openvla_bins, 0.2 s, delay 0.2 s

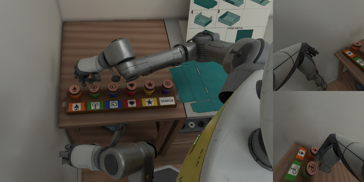R -202 -27 959, -22 53 82, -97 -15 -17, 0, tips 22 48 87, 18 53 135, 6 47 80, -11 43 71. L -163 191 795, -10 18 98, 99 1 10, 104, tips 9 10 133, 25 -112 135, 6 -113 135, -11 -113 131. Base. Camera 1718, 7 -51 -86

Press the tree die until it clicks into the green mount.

130 134 137 128 128 128 0 128 128 128 128 128 128 128 128 128 128 128 128 128 128 128 128 128 128 255 128 128 128 128 128 128 128 128 128 128 128 128 128 128 128
